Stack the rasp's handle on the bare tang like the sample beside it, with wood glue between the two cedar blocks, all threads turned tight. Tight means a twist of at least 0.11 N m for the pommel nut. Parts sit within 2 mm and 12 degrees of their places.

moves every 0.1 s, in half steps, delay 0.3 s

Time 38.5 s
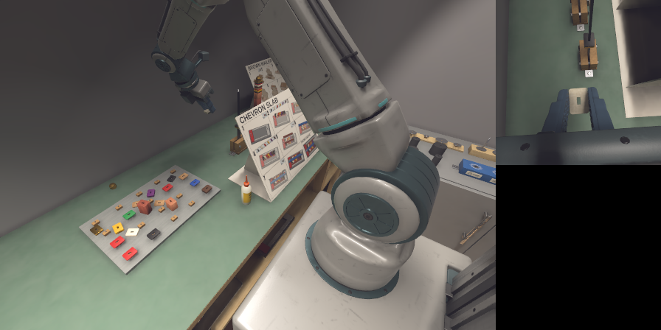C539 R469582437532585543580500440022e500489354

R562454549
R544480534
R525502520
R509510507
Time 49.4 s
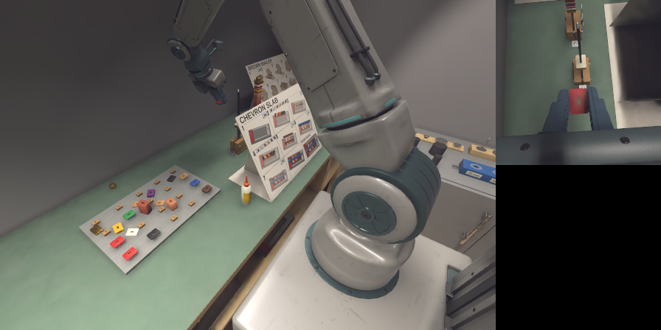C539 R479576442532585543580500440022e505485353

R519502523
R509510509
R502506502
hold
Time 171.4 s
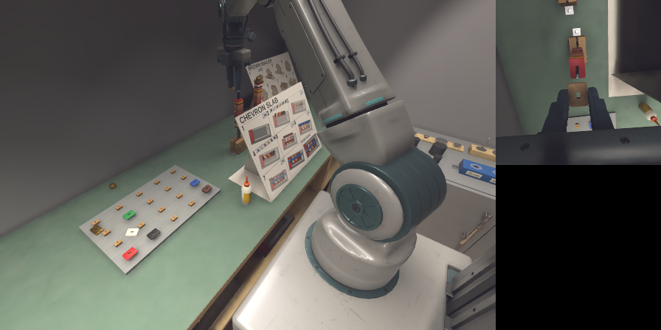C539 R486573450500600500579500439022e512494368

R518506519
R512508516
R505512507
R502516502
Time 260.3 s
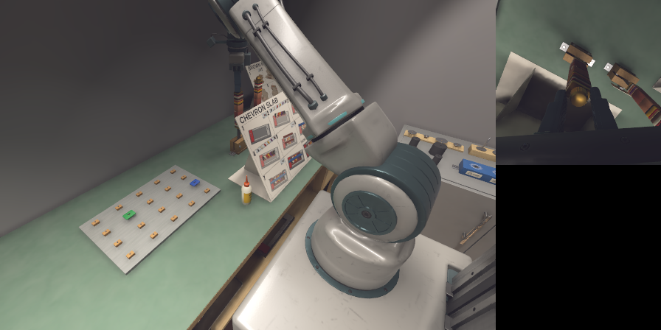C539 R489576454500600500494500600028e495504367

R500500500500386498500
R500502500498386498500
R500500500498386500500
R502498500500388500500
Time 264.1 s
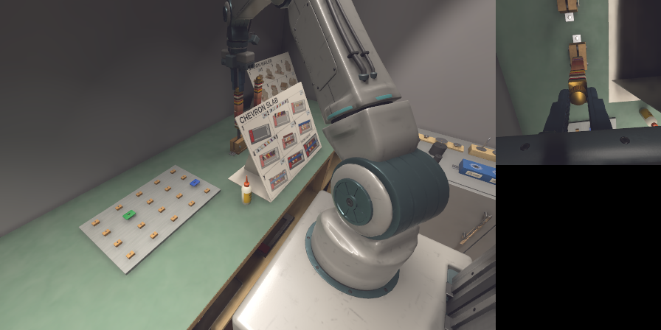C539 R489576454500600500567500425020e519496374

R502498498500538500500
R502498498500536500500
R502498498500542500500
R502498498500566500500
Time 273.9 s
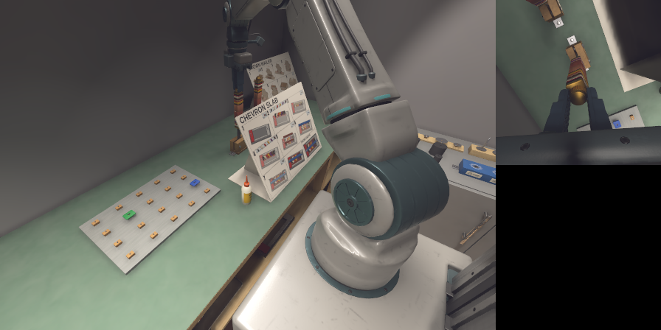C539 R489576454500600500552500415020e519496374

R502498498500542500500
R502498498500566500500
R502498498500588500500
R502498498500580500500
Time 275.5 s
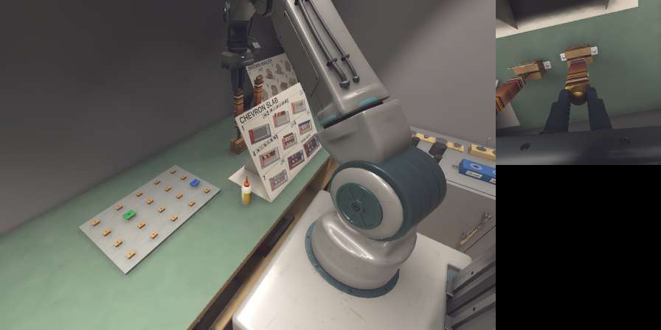C539 R489576455500600500429500430020e511497371

R501498496498594502500
R501498496500610502500e471510492
R501498496500614500500
R501498496500614500500
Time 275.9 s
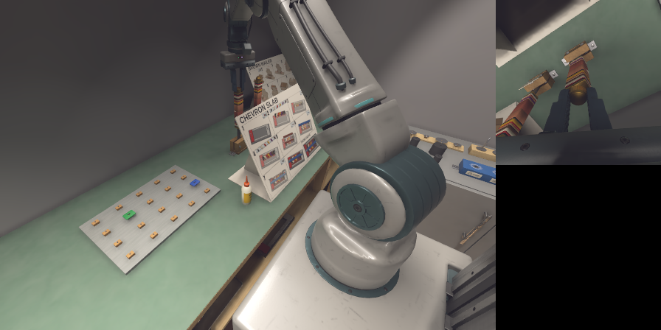C539 R489576455500600500407500463020e509497371

R499498496500612502500
R499496496500612502500
R499496496500614502500
R499496496500614502500
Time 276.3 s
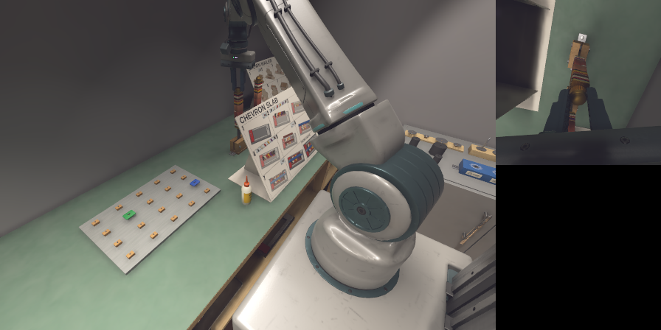C539 R490576455500600500413500549020e502500369

R499496496500614500500
R498496498500614500500
R496496497500608502500e475520494
R496496497502584502500
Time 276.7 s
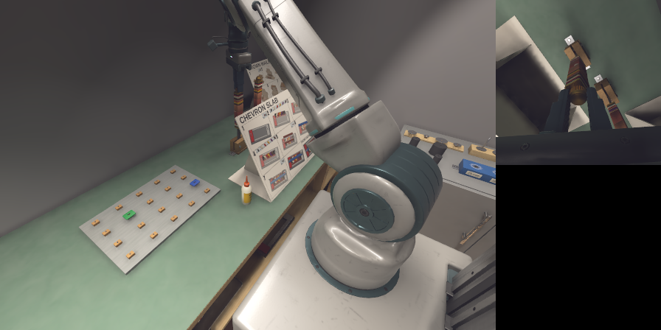C539 R490576454500600500475500597020e498503368

R496496497502556500500
R498496498500540500500
R498496498500536500500
R498496498500538500500
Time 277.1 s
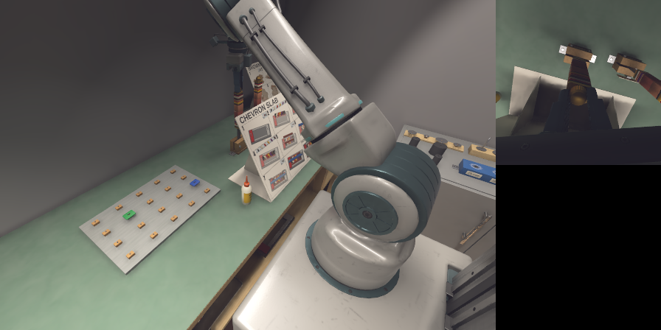C539 R490576454500600500535500594020e494506367

R496496497500542500500
R496496497500566502500
R496496499502588502500
R500500498500488500500
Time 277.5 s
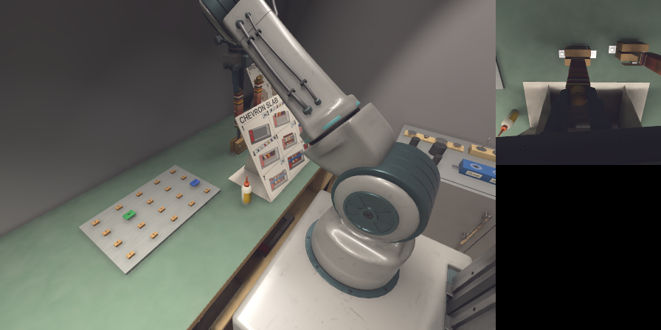C539 R490576454500600500556500583020e493507367

hold
hold
hold
hold
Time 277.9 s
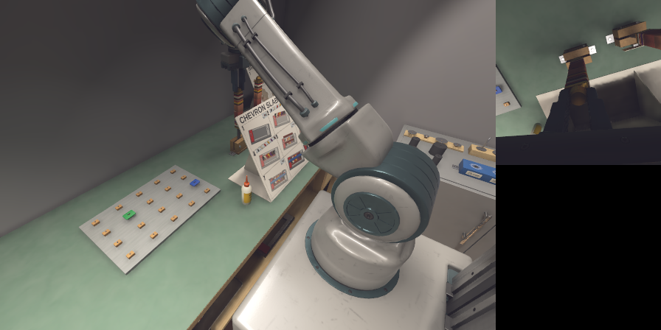C539 R490576454500600500568500573020e492508367

R498500498500512500500
R498500498500526500500
R498500498500534500500
R498500498500536500500
R498500498500536500500
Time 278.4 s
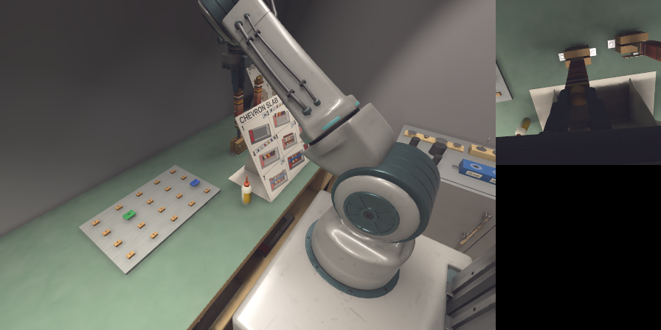C539 R490576454500600500567500574020e492507367

R500498498500534500500
R500498498500522500500
hold
hold
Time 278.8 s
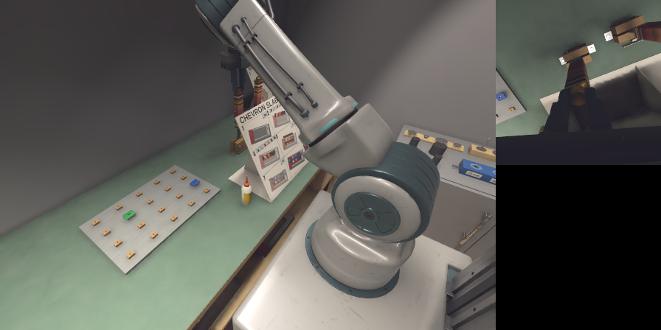C539 R490576454501600500585499553020e491508366

R498500500500502500512
hold
hold
hold
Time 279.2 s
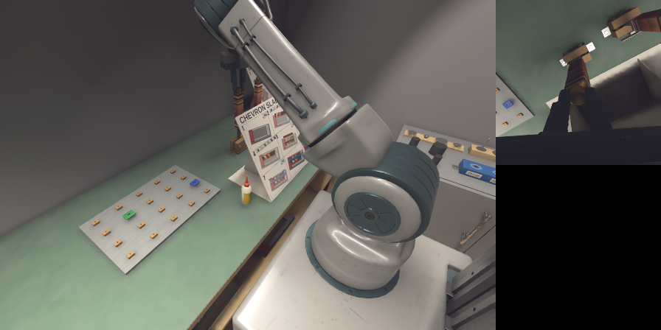C539 R490576454501600500588499548020e491508366

R502498500
R502486500
R502472498500500500512
R503454494e503488492
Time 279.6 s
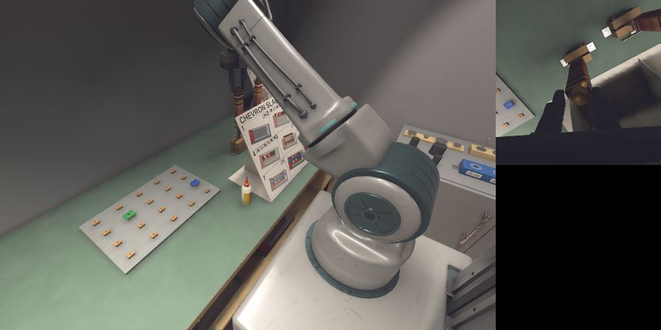C539 R489576454501600500588499547032e491509366

R506442487
R509440477
R514446470
R512460471
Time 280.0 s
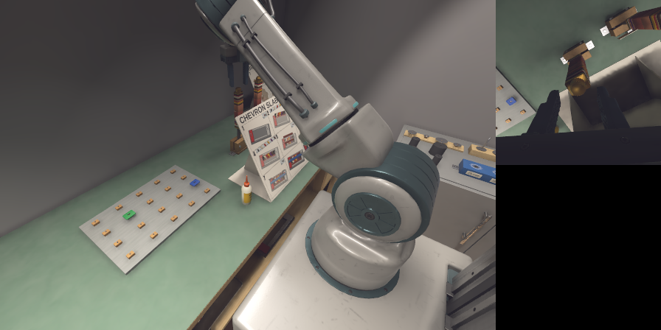C539 R490569454501600500588499547044e491507366

R509474479
R506488489
R503494496
hold
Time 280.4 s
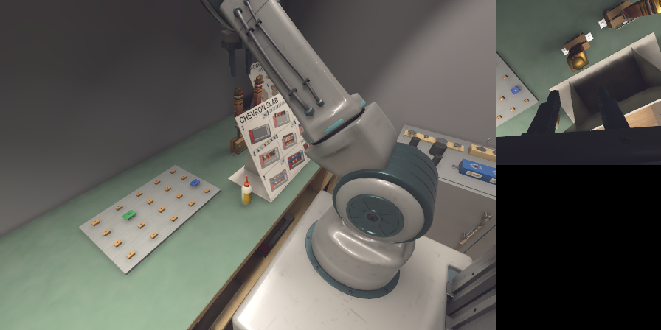C539 R492560448501600500588499547044e492500360

hold
hold
hold
hold
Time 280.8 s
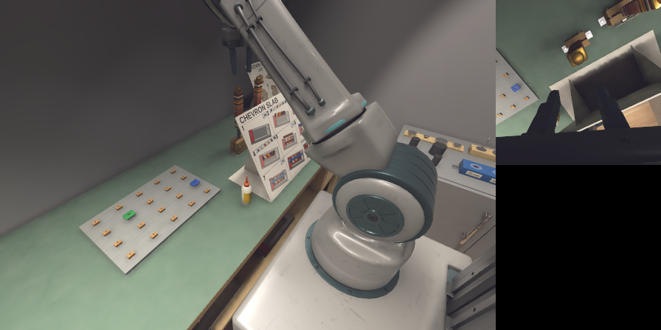C539 R493558447501600500588499547044e493499359

hold
hold
hold
hold
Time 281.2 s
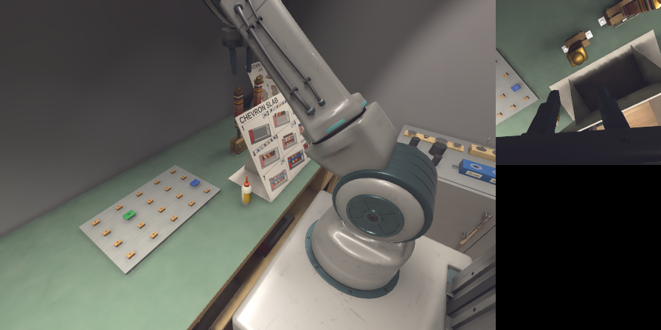C539 R493558447501600500588499547044e493499359

hold
hold
hold
hold
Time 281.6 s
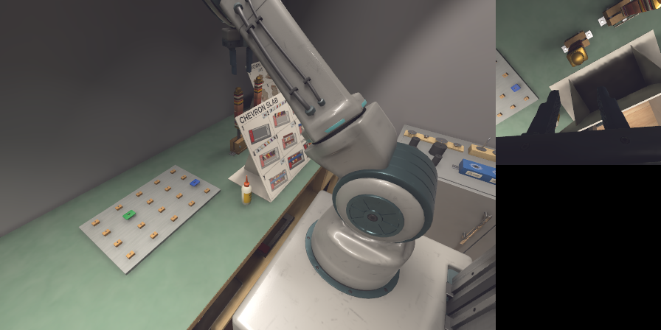C539 R493559447501600500588499547044e493499359

done
